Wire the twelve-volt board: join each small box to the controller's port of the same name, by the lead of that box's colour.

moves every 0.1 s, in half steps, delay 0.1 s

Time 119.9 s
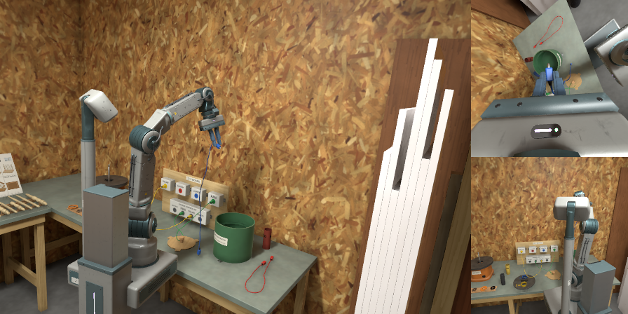C512 R487576637532595498421526445013e420562577

R434594566496454509500
R436592567497452508500
R433588567498450503500
R430584568500450500500
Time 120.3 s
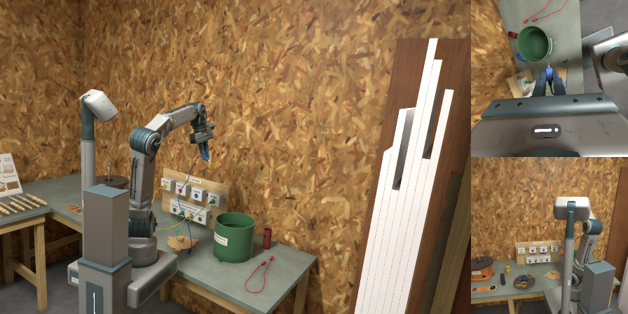C512 R473595650525597503441517421013e421563572

R423576567501450496500
R417570565502450494500
R411564566503448492500e510502503
R411562566507448490500e512502504
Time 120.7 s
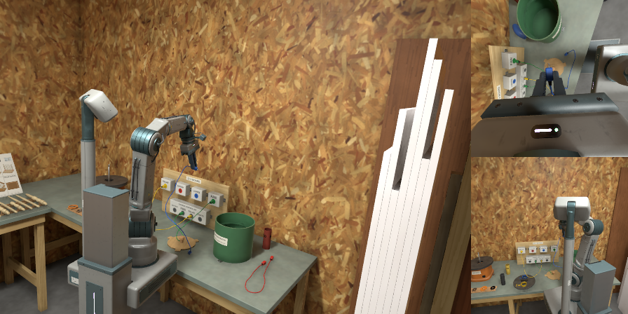C512 R458611664525596510472517406013e422563572

R416562567511450488500
R423566570515452486500
R436578572512452487500
R454590573508452486500
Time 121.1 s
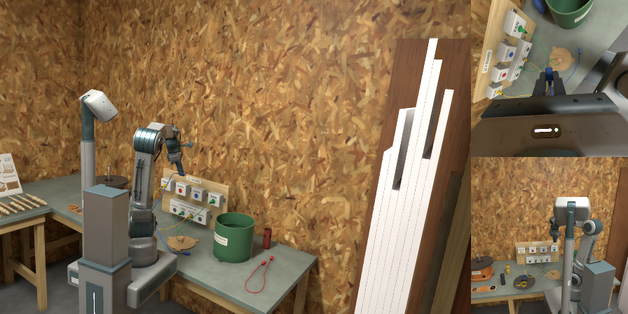C512 R441625677527593525508524403013e423563574

R475602571500454487500
R491610566494456488500
R509614562490456487500
R520616557488458486500
